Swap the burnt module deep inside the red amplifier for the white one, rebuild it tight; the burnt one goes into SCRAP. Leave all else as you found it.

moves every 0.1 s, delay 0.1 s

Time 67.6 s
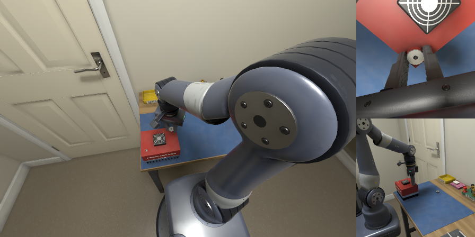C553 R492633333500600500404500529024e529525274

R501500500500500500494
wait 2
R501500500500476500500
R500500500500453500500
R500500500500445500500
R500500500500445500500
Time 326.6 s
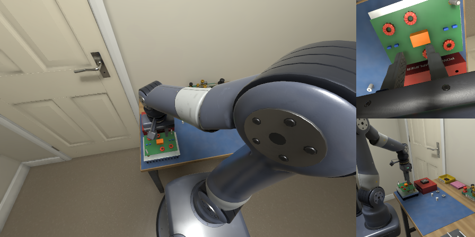C553 R483629326500600500402500481028e530525271

R528501541
R528506541
R528512540
R527517539
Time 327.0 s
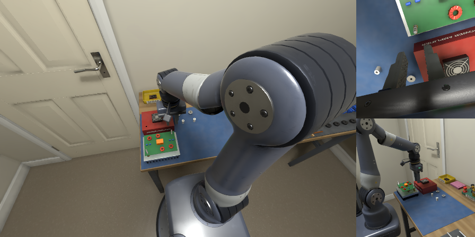C553 R493630341500600500402500481028e528526278

R526523537
R523527533
R517530525
R510528515
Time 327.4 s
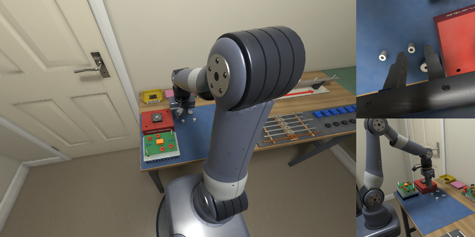C553 R505641358500600500402500481028e525529292

R505520507
R502512502
hold
hold
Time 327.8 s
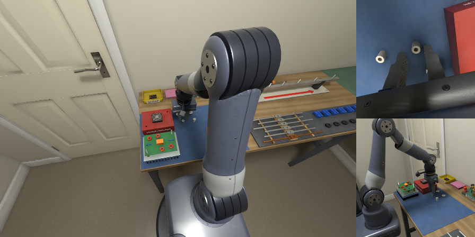C553 R507649361500600500402500481028e524532301

hold
hold
R500507500
R500513500
R500515500
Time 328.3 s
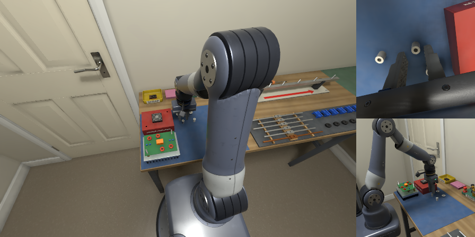C553 R507650361500600500402500481028e524532302

R500512499
R500507499
R501502500
R501500500
